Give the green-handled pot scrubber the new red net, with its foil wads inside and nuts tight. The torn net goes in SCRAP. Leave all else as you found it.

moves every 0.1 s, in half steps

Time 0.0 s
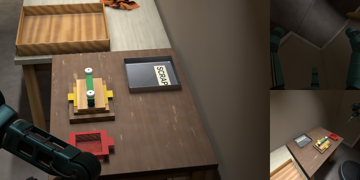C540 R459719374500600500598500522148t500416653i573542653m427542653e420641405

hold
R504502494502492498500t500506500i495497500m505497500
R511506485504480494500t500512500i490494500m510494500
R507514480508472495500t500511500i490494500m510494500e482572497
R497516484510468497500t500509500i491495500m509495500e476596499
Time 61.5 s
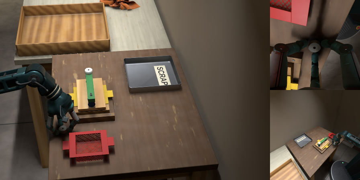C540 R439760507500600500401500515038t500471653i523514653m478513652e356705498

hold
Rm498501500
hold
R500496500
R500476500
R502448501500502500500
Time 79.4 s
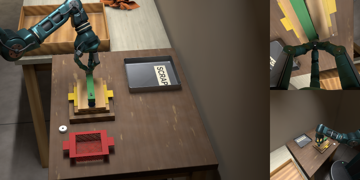C540 R459731562500600501419500559010t500487653i511507652m488507653e397689531

R498514499499372502500
R498514499500370500500
R500512500503378499500i501501500
R500502500503422499500m499501500
R500492500500474500500
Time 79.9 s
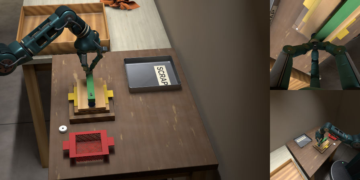C540 R459731562499600500406499465011t500486652i512507652m488507652e392696521

R501490503500540500500
R501492503500592500500
R499498502500620500500
R499498502498626499500
R502498501498626499500m501500500
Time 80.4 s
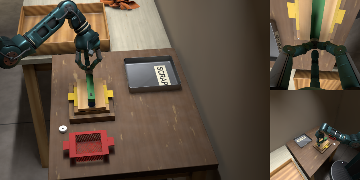C540 R459730562499600501404499527012t500486652i512507652m488507652e395692528

R504500502498616499500
R504510502498576499500
R502520501498522499500
R498518499500456500500
R498514499502404501500i499500500
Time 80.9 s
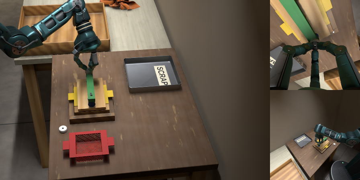C540 R459731562500600500432500573011t500486652i512507652m488507652e399687533

R498514499502378501500
R497514501500372500500
R497512501500370500500i500500501
R500510500500378500500t500499501
R500500500502420501500m499501501
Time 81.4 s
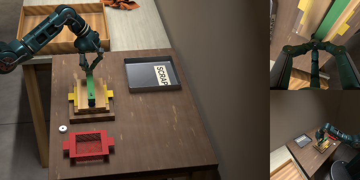C540 R459731562499600500403499476010t500487652i512507652m489507652e392695522

R499490502503474499500
R501490503500542500500t500499501
R502494501500594500500
R499498502500620500500t500501500
R499498502500626500500
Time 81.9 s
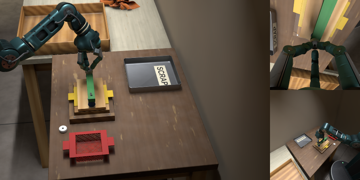C540 R459730562499600500401499516012t500486653i512507653m488507653e393693526

R501498503498624499500
R504500502498616499500
R504510502498576499500
R503520499498524499500
R498518499500456500500
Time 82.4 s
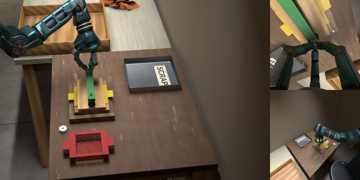C540 R460731562500600500440500580011t500487653i512507653m488507653e400686534

R498514499502404501500t500499500m501500500
R498514499501378503500
R500514500500372500500
R500514500500370500500t500499500i501500500
R500512500501378498500
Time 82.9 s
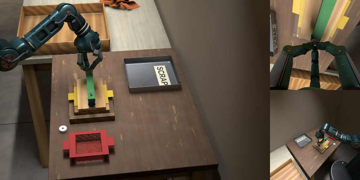C540 R459731562499600500400499507010t500487652i512507652m488507652e392694524

R500502500501422498500
R502490501501474498500t500498501
R502490501500540500500
R499492502500592500500t500500501
R497498501500620500500t500501500
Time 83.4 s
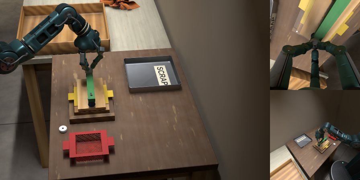C540 R459730562499600500400499494012t500485653i512507652m488507653e392694524

R501498503501626498500
R504498502498626499500
R504500502498616499500
R502510501498576499500
R500520500500524500500
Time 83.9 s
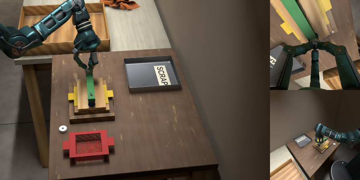C540 R459731562500600500439500580011t500486653i512507652m488507653e400686534

R498518499500456500500
R497514501502404501500
R497514501499378502500m499501500
R500514500499372502500
R500512500502370501500
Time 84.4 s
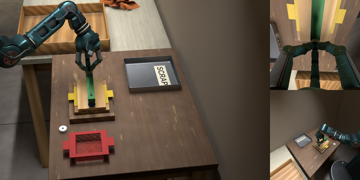C540 R459731562499600500402499519010t500487652i512507652m489507652e393693526

R499510502502378501500t500499501
R499500502503420499500t500498501
R499490502503474499500m499501501
R499490502500540500500t500498501
R499492502500592500500m500500501
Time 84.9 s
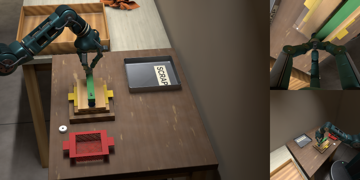C540 R459730562499600500403499474012t500486653i512507652m487507653e392695522

R499498502500620500500t500501500m501500500
R501498503500626500500
R502498501498626499500
R504500502498618499500
R502512501498576499500
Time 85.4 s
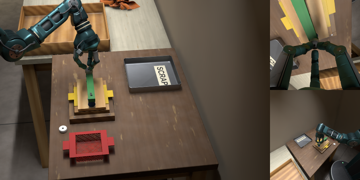C540 R459730562499600501431499572011t500487653i512507652m488507653e399688533

R500520500498522499500
R498518499500456500500
R498514499502404501500t500499500
R498514499501378503500
R498514499499372502500
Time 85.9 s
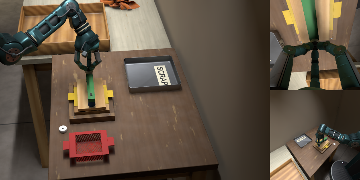C540 R459731562500600501408499539010t500487652i512507652m488507652e395691528

R500512500500372500500
R500512500501378498500t500498501
R500512500501420498500
Ri500500501
R502512501500492500500
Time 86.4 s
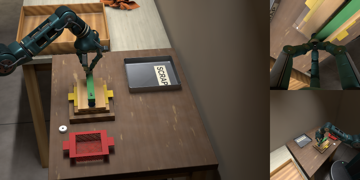C540 R459731562500600500407500463010t500487652i512507652m488507652e392696521

hold
Rm499501501
R502510501
R502500501t500497501
R502490501500506500500
R502490501500548500500t500498501
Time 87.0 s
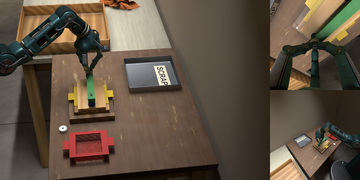C540 R459731562499600500407499463012t500485653i512507653m488507653e392696521

R499492502500594500500t500501500
R497498501500618500500
R499498502500624500500m500500499
R501500503498626499500
R504500502498620499500
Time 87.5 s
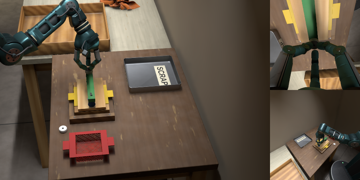C540 R459730562499600501418499557012t500486653i512507653m488507652e397690530

R504510502498576499500i500500499
R503520499498522499500t500501500
R498518499500456500500
R498512499502404501500m500500501
R498512499502378501500t500501499i500500501
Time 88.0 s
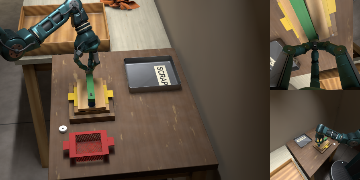C540 R459731562500600501419499558011t500486653i511507652m488507652e397689531

R498510499500372500500
R498512499500372500500
R500508500501380498500
R500498500501420498500i501501501
R502490501501474498500t500502499
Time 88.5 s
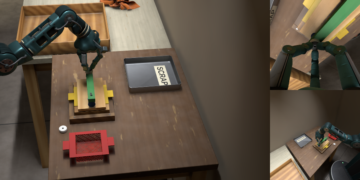C540 R459731562499600500406499465011t500485653i511507652m489507652e392695521

R501488503500542500500
R499492502500594500500t500501500
R499496502500618500500t500500501
R499498502499624497500
R502500501498626499500t500499500
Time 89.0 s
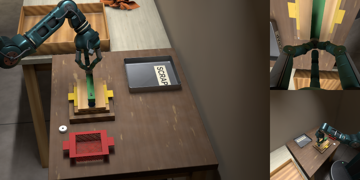C540 R459729562499600500407499537011t500487653i512507653m488507653e395692528

R504502502498618499500
R504510502498576499500
R502520501500522500500
R498518499502456501500
R498512499502404501500i499500500
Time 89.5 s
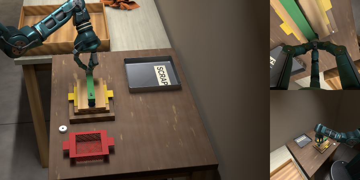C540 R459731562500600501432499573011t500486652i512507652m489507652e399687533

R498512499500378500500
R500512500500372500500
R500512500500372500500t500500501
R500510500501380498500
R502500501501420498500
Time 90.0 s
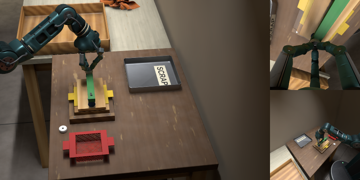C540 R459731562499600500403499476010t500487652i512507652m488507652e392695522

R502490501503474499500m499501501
R501488503502540501500t500499501
R499492502500592500500
R497498501498620499500t500500499m500500499
R499498502498624499500t500500499
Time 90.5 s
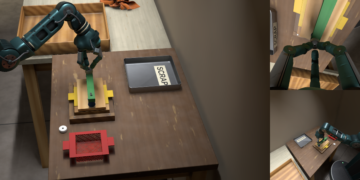C540 R459730562499600500401499516011t500486653i512507652m488507653e393693526

R502498501500626500500
R504502502498618499500
R504512502498576499500
R502520501498522499500
R498516499500456500500
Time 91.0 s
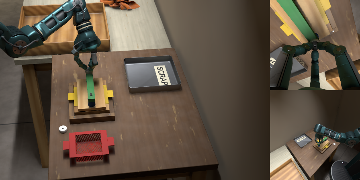C540 R459731562500600500441500580011t500486652i512507652m488507652e400686534

R498512499502404501500m500500501
R498512499502378501500
R500512500500372500500t500500501
R500512500500372500500i501501501
R500508500500380500500t500499501
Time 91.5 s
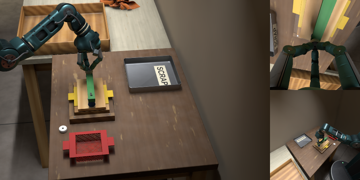C540 R459731562499600500400499496010t500487652i511507652m488507652e392694524

R500500500501420498500
R500490500501474498500t500498501
R500488500502540501500i501501501
R499492502502592501500
R499498502500620500500t500501500i500500499
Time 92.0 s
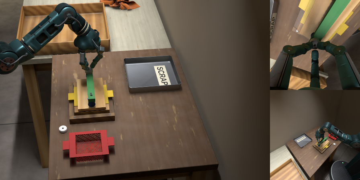C540 R459730562499600500400499493012t500486653i512507653m488507653e392695523

R501498503498626499500
R503498503498626499500
R504500502498618499500
R502510501498576499500i500500501
R500520500500522500500
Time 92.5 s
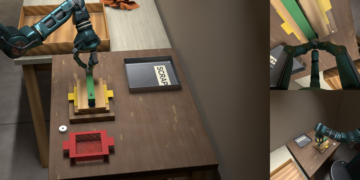C540 R459730562500600500440500580011t500487653i512507652m488507653e400686534

R498518499500456500500
R498512499502404501500t500499500
R498512499499378502500
R500512500500372500500
R500512500500370500500t500499500
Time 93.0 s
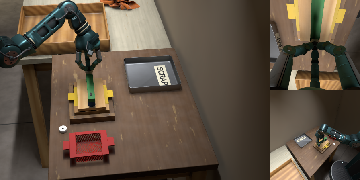C540 R459731562499600500402499519010t500487652i512507652m488507652e393693526

R500510500503378499500
R502500501503422499500
R502490501501474498500t500498501
R501488503500540500500t500499501
R499492502500592500500
